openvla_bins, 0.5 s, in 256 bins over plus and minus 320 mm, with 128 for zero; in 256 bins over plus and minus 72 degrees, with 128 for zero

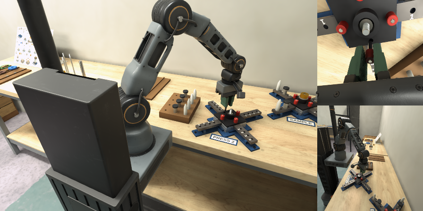R 301 -13 932, 4 84 54, -94 21 -26, 15. Base. Camera 1465, -5 -84 -54

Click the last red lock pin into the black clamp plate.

128 132 131 127 129 128 23 128 128 128
